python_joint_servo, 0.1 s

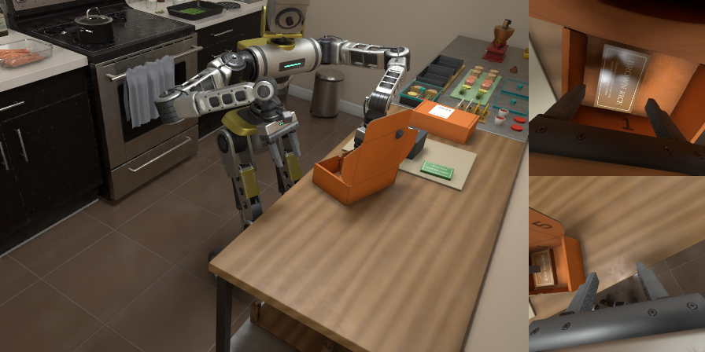R joints 68 70 -50 119 -98 86 -137, 445 -278 1019, 40 17 -90, 7 -99 -16, 60. L joints 99 16 -104 82 -79 80 -116, 482 41 931, 0 -1 -100, 0 -100 1, 94. Torso joints 388. Base. Camera 1255 -1028 1684, -64 53 -56, 60 80 7
right.servo_j([1.178, 1.225, -0.881, 2.081, -1.708, 1.496, -2.383])
right.gripper.move(0.060)
left.servo_j([1.735, 0.288, -1.815, 1.435, -1.385, 1.394, -2.026])
left.gripper.move(0.094)
torso.move(0.388)
base.move(0.000, 0.000, 0.000)

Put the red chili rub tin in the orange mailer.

right.servo_j([1.177, 1.224, -0.881, 2.082, -1.710, 1.496, -2.381])
left.servo_j([1.821, 0.396, -1.812, 1.541, -1.333, 1.434, -2.023])
